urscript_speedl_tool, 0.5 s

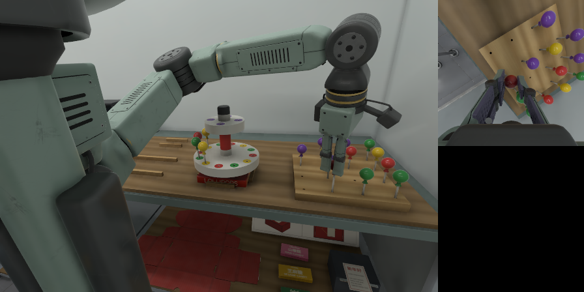R 243 225 428, 14 96 23, 69 -26 68, 24. Base. Camera 335, -2 38 93, 100 6 0

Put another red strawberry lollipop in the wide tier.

speedl(in_tool([0.175, -0.084, -0.092, -0.07, 0.15, -0.36]), a=5)
rq_move(210)
set_base([0.000, 0.000, 0.000])
